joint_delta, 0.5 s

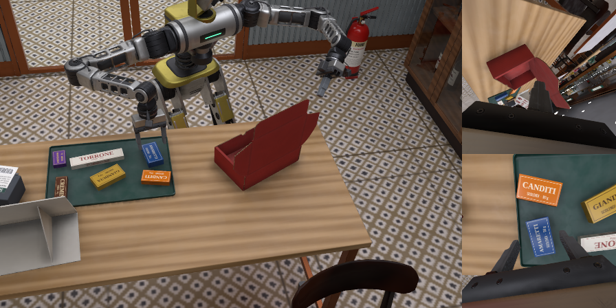R joints 121 101 -118 130 -99 88 43, 316 -397 87, 17 -4 -98, -21 -98 0, 79. L joints 80 61 -69 94 117 -55 -90, 542 190 220, 39 -73 -55, 74 -11 67, 0. Torso joints 319. Base. Camera 1503 -979 1377, -55 44 -71, 58 81 5

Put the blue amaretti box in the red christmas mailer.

R426498436492421386514490 L500500500500500500500501 B500500500
